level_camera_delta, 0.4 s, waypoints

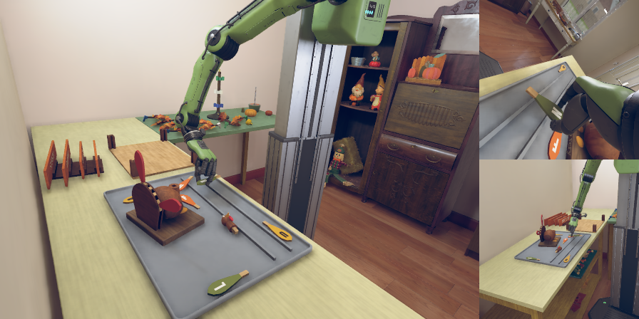R -100 428 851, -9 96 -26, 78 -9 -62, 16, tips 15 25 124, 15 68 125, 6 44 64, -10 41 57. Base. Camera 495, 2 37 93, 100 -6 0

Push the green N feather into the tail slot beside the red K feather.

R526481447477478500486t502525492i504475491m500501499r500501499 B500500500
